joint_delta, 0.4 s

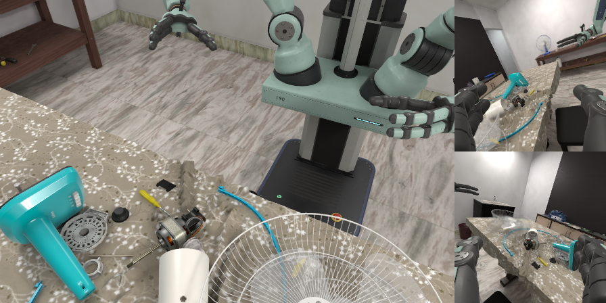R joints 75 5 2 129 31 110 -109, 385 -445 294, 80 59 -8, 59 -79 18, 152, tips 0 -92 177, 15 90 178, -15 90 178. L joints 16 14 -12 130 45 93 -105, 488 163 298, 33 -94 -7, -91 -30 -30, 144, tips 0 85 177, 15 -82 178, -15 -82 178. Torso joints 416. Camera 1224 128 777, -65 -33 -68, -45 90 -1

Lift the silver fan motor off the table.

R449530535424454463519500 L494504507492503489478473t500488500i500517500m500517500
